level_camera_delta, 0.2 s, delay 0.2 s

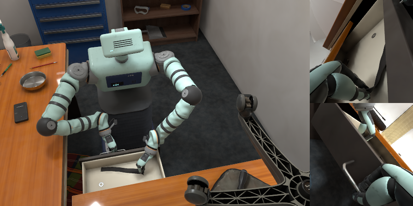R -217 1238 831, 7 99 -13, 45 -14 -88, 0, tips 13 36 103, 17 43 106, 3 37 103. L -63 1234 714, -1 98 -21, 64 17 75, 0, tips 11 -35 106, 15 -44 106, 5 -37 56. Camera 1256, 0 71 70, 100 0 0

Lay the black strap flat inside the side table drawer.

R500499500500500500501t500515493i500489496m500499500 L502500499500500500501t503492497i500509497m500500500
